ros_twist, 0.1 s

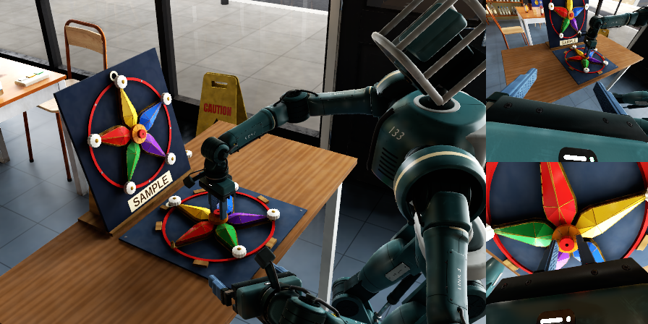R 563 -76 53, 0 0 -100, 73 -68 0, 35. L 437 421 289, 50 -79 -36, -87 -48 -13, 110. Base. Camera 361 1120 975, 9 -84 -53, -100 -10 -1

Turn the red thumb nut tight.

right_twist: {linear: {x: 0.002, y: 0.007, z: -0.001}, angular: {x: 0.04, y: 0.01, z: 2.01}}
right_gripper: {position: 0.035}
left_twist: {linear: {x: 0.000, y: 0.000, z: 0.000}, angular: {x: 0.00, y: 0.00, z: 0.00}}
left_gripper: {position: 0.110}
cmd_vel: {linear: {x: 0.000, y: 0.000}, angular: {z: 0.00}}
